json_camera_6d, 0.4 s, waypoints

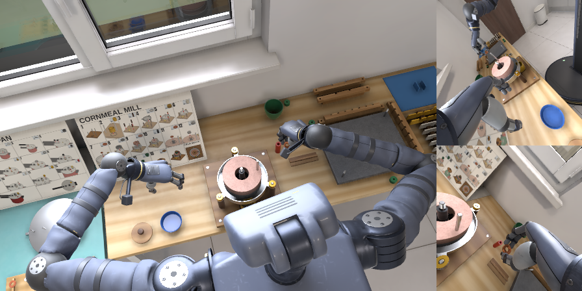R 237 -3 1251, 9 47 88, -50 -74 45, 17, tips 15 32 124, 23 64 125, 7 63 125, -10 43 56, -22 41 51. L -168 137 1194, 9 47 88, -97 22 -2, 70, tips 15 -4 125, 23 -90 126, 7 -89 126, -10 -40 66, -21 -39 60. Base. Camera 1307, -9 -47 -88
{"right": {"position": [0.237, -0.003, 1.251], "rotation": [-0.863, 0.477, -0.168, -0.498, -0.743, 0.446], "gripper": 0.017, "thumb": [0.015, 0.032, 0.124], "index": [0.023, 0.064, 0.125], "middle": [0.007, 0.063, 0.125], "ring": [-0.010, 0.043, 0.056], "little": [-0.022, 0.041, 0.051]}, "left": {"position": [-0.168, 0.137, 1.194], "rotation": [0.205, 0.853, -0.481, -0.974, 0.224, -0.018], "gripper": 0.070, "thumb": [0.015, -0.004, 0.125], "index": [0.023, -0.090, 0.126], "middle": [0.007, -0.089, 0.126], "ring": [-0.010, -0.040, 0.066], "little": [-0.021, -0.039, 0.060]}, "base": [0.000, 0.000, 0.000]}

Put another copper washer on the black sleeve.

{"right": {"position": [0.156, 0.007, 1.191], "rotation": [-0.754, 0.607, -0.252, -0.651, -0.638, 0.412], "gripper": 0.002, "thumb": [0.015, 0.039, 0.122], "index": [0.022, 0.061, 0.124], "middle": [0.007, 0.060, 0.124], "ring": [-0.010, 0.043, 0.057], "little": [-0.021, 0.041, 0.052]}, "left": {"position": [-0.168, 0.137, 1.194], "rotation": [0.205, 0.853, -0.481, -0.974, 0.224, -0.018], "gripper": 0.070, "thumb": [0.015, -0.004, 0.125], "index": [0.023, -0.090, 0.126], "middle": [0.007, -0.089, 0.126], "ring": [-0.010, -0.040, 0.066], "little": [-0.021, -0.039, 0.060]}, "base": [0.000, 0.000, 0.000]}
